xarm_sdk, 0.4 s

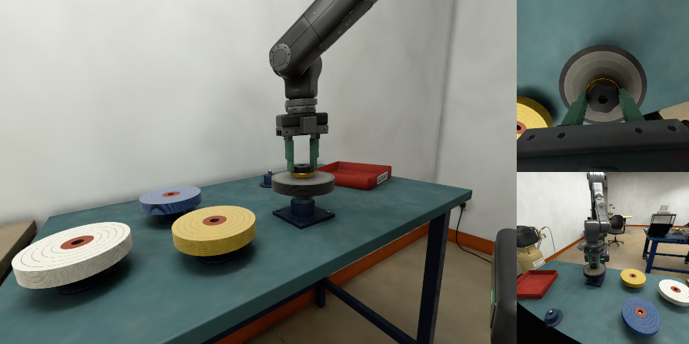R 517 21 130, 0 0 -100, -52 -86 0, 48. Camera 201 489 243, 69 -69 -22, -72 -69 -5
arm.set_servo_cartesian([516.6, 20.8, 129.8, -179.9, -0.1, -31.2])
arm.set_gripper_position(370)

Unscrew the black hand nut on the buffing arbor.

arm.set_servo_cartesian([516.2, 20.8, 129.1, -179.9, 0.0, -3.0])
arm.set_gripper_position(448)
